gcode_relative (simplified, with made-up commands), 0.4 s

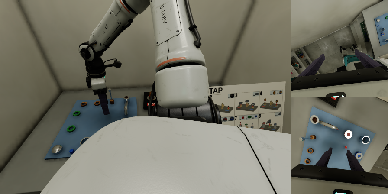R 350 -494 997, 0 -1 -100, -47 88 0, 62. L 316 199 1378, 0 0 -100, 0 -100 0, 128. Base. Head -79 37. Camera 86 -86 1390, 15 -79 -60, -98 -18 0

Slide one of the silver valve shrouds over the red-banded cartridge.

T1 G91 G1 X23.2 Y93.6 Z-13.0 A0.1 B-0.1 C15.0 S61.7
